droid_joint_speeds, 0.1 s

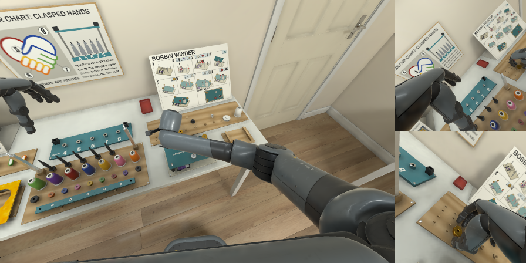R joints 48 12 -67 72 16 -60 63, 612 96 25, 0 0 -100, 97 24 0, 33, tips 17 22 123, 26 71 124, 6 72 125, -13 40 65. L joints 3 58 22 131 59 -96 24, 479 400 324, 0 1 -100, -100 -1 0, 96, tips 17 13 122, 29 -106 123, 6 -107 125, -18 -107 121. Torso joints 703. Base. Head -5 52. Camera 125 -6 645, 61 -5 -79, -9 -100 0

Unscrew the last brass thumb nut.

[-0.02, 0.29, 0.20, 0.62, 0.10, -0.39, -0.11, 0.65, 0.000, 0.000, 0.000, 0.000, 0.000, 0.000, 0.000, 0.000, 0.000, 0.000, 0.000, 0.000, 0.00, 0.00, 0.00, 0.01, 0.00, 0.00, 0.01, 0.00, 0.000, 0.000, 0.000, 0.000, 0.000, 0.000, 0.000, 0.000, 0.000, 0.000, 0.000, 0.000, 0.000, 0.000, 0.000, 0.00, 0.00, 0.00]
